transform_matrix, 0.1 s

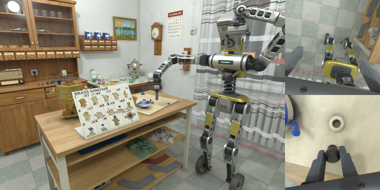R 428 -448 80, 1 0 -100, -74 -68 0, 27. L 307 148 528, 0 0 -100, 0 -100 0, 110. Base. Camera 1469 659 524, -59 -76 -27, -79 62 -1
right matrix: 0.677 -0.736 0.006 0.428 -0.736 -0.677 -0.002 -0.448 0.005 -0.003 -1.000 0.080; gripper: 0.027
left matrix: 1.000 0.000 -0.001 0.307 0.000 -1.000 0.001 0.148 -0.001 -0.001 -1.000 0.528; gripper: 0.110
base: 0.000 0.000 0.000

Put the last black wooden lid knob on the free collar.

right matrix: 0.845 -0.535 -0.003 0.420 -0.535 -0.845 0.001 -0.466 -0.003 0.001 -1.000 0.118; gripper: 0.000
